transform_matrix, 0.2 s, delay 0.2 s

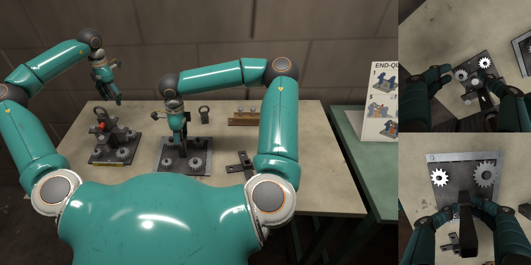R 403 15 943, 4 1 -100, 100 -2 4, 20, tips 0 -18 145, 12 19 146, -12 19 146. L 558 292 1016, 0 0 -100, -58 -81 0, 48, tips 0 33 145, 12 -32 147, -12 -32 147. Base. Camera -199 -137 1571, 71 10 -70, 7 -100 -7
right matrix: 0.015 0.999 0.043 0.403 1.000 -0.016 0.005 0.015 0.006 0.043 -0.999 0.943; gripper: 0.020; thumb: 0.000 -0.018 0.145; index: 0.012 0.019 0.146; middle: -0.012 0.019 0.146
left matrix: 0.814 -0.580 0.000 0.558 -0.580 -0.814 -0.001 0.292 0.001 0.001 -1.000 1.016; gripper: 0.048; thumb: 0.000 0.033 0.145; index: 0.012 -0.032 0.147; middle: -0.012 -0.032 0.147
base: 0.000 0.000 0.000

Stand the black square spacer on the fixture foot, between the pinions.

right matrix: 0.016 0.999 0.043 0.403 1.000 -0.016 0.005 0.014 0.006 0.043 -0.999 0.943; gripper: 0.026; thumb: 0.000 -0.022 0.145; index: 0.012 0.023 0.147; middle: -0.012 0.023 0.147
left gripper: 0.049; index: 0.012 -0.033 0.147; middle: -0.012 -0.033 0.147
